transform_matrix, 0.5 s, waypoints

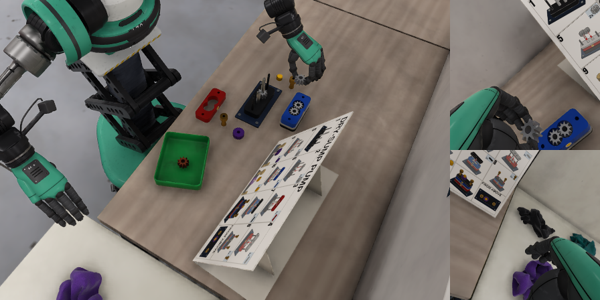R 462 -480 207, 0 0 -100, 100 0 0, 96, tips 15 -12 123, 21 106 124, 4 106 125, -13 107 122, -28 104 102. L 617 207 151, 6 1 -100, -99 -8 -6, 22, tips 15 -27 124, 21 -65 125, 4 -63 125, -11 -82 125, -26 -84 109. Base. Camera 953 -508 997, -34 39 -86, 74 67 1
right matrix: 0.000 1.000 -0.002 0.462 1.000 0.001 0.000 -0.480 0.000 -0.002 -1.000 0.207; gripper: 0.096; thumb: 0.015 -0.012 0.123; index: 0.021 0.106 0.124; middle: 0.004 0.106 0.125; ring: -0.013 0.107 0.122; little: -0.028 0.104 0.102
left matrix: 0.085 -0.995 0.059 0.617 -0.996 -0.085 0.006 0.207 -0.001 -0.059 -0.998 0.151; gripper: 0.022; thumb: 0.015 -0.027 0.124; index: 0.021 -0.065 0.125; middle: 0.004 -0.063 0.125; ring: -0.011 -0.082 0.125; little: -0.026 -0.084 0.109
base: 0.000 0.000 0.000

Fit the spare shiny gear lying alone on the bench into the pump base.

right matrix: 0.000 1.000 -0.001 0.462 1.000 0.000 0.000 -0.480 0.000 -0.001 -1.000 0.208
left matrix: 0.134 -0.990 0.049 0.536 -0.991 -0.133 0.013 0.140 -0.007 -0.050 -0.999 0.163; gripper: 0.007; thumb: 0.016 -0.043 0.119; index: 0.021 -0.054 0.122; middle: 0.004 -0.058 0.124
